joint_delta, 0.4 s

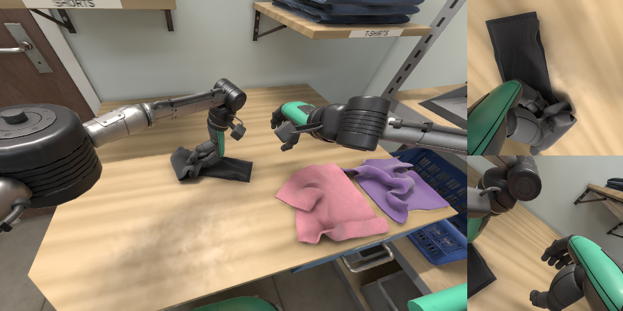R joints 106 82 -98 141 37 -62 71, 488 -222 933, 31 1 -95, 95 3 31, 52, tips 15 13 124, 21 80 125, 4 80 125, -13 80 122, -28 83 110. L joints 96 -6 -97 53 81 -101 -25, 520 12 834, -10 85 -52, -6 52 85, 5, tips 17 -36 124, 21 -58 125, 4 -54 126, -12 -50 122, -28 -52 109. Torso joints 188. Base. Head -12 36. Camera 169 -18 1233, 66 -17 -73, -20 -98 4

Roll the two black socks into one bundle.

R500500500500500500500499i500500500m500499500r500500500l500499500 L504494504494501494499513t498508500i500492500m501488498r500488499l499485500 B500500500
